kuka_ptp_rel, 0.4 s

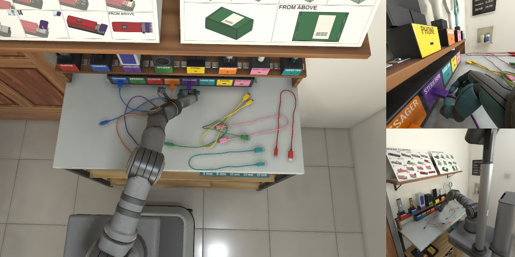R joints 22 70 17 76 51 -43 22, 671 -183 24, 79 0 -61, 0 -100 0, 5, tips 15 25 91, 15 50 92, 5 37 62. Torso joints 579. Base. Camera 166 -216 1145, 29 1 -96, 3 -100 0

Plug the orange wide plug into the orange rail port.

PTP_REL {A1 0.04, A2 0.26, A3 -0.07, A4 -1.00, A5 0.49, A6 0.58, A7 -0.78}
GRIP(0.0)
SET_thumb({thumb_x 2.5, thumb_y 22.8, thumb_z -14.8})
SET_index({index_x 4.9, index_y -20.6, index_z -16.8})
SET_middle({middle_x 0.0, middle_y 0.0, middle_z -3.1})
